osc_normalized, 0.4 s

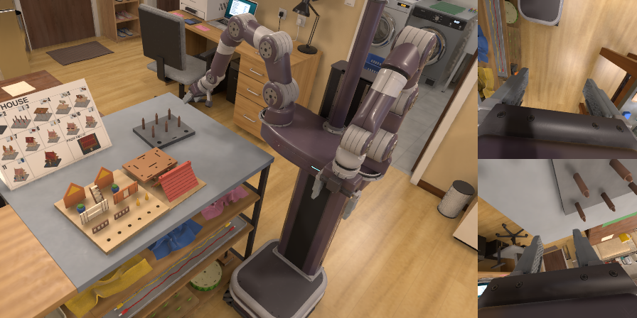R 55 -670 139, 5 -61 -79, 98 -11 15, 52. L 301 203 298, 1 0 -100, 0 100 0, 94. Base. Camera 1065 445 1013, -62 -48 -63, -68 73 11

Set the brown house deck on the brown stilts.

[0.381, 0.047, -0.048, -0.121, -0.394, 0.135, -0.11, 0.000, 0.000, 0.000, 0.000, 0.000, 0.000, -1.00, 0.000, 0.000, 0.000]
